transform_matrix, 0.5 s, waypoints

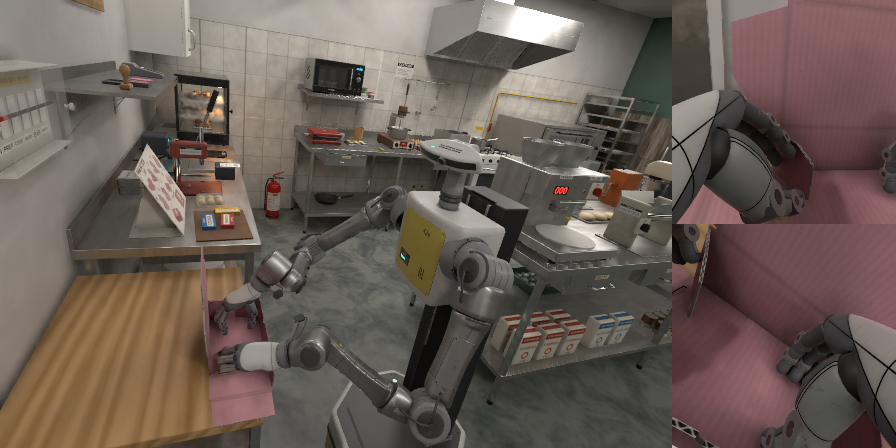R 657 -58 18, 0 1 -100, 100 1 0, 58, tips 12 13 134, 25 88 135, 6 86 135, -12 89 131. L 673 94 54, 36 -62 -69, -93 -21 -29, 34, tips 15 -26 134, 25 -75 136, 6 -77 136, -11 -76 131. Base. Camera 731 831 785, -33 -85 -40, -94 31 13
right matrix: -0.013 1.000 0.003 0.657 1.000 0.013 0.007 -0.058 0.007 0.003 -1.000 0.018; gripper: 0.058; thumb: 0.012 0.013 0.134; index: 0.025 0.088 0.135; middle: 0.006 0.086 0.135; ring: -0.012 0.089 0.131
left matrix: -0.035 -0.932 0.360 0.673 -0.751 -0.213 -0.625 0.094 0.659 -0.293 -0.693 0.054; gripper: 0.034; thumb: 0.015 -0.026 0.134; index: 0.025 -0.075 0.136; middle: 0.006 -0.077 0.136; ring: -0.011 -0.076 0.131
base: 0.000 0.000 0.000

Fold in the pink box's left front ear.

right matrix: -0.015 1.000 -0.002 0.656 1.000 0.015 0.002 -0.058 0.002 -0.002 -1.000 0.006; thumb: 0.012 0.014 0.134; index: 0.025 0.087 0.135; middle: 0.006 0.088 0.135
left matrix: -0.094 -0.990 0.106 0.604 -0.653 -0.019 -0.757 0.166 0.752 -0.140 -0.644 0.097; gripper: 0.031; thumb: 0.015 -0.027 0.135; index: 0.025 -0.074 0.135; middle: 0.006 -0.075 0.136; ring: -0.011 -0.074 0.131
